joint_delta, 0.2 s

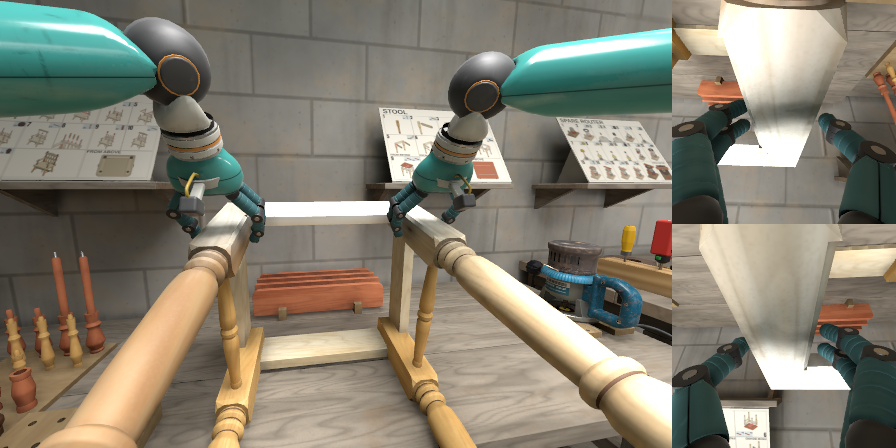R joints 77 71 -57 105 58 -75 -30, 601 -294 1018, 61 -10 -79, 11 99 -3, 74, tips 0 -46 146, 12 45 147, -12 45 147. L joints 84 36 -54 89 47 -84 -33, 630 50 1017, 61 -7 -79, 12 99 0, 75, tips 0 46 146, 12 -45 147, -12 -45 147. Torso joints 474. Base. Head -15 8. Camera 198 -24 1086, 96 -25 -15, -25 -97 0

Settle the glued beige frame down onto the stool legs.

R497499499500497502501499t500500500i500500500m500500500 L497499498500498503501501t500500500i500500500m500500500 B500500500
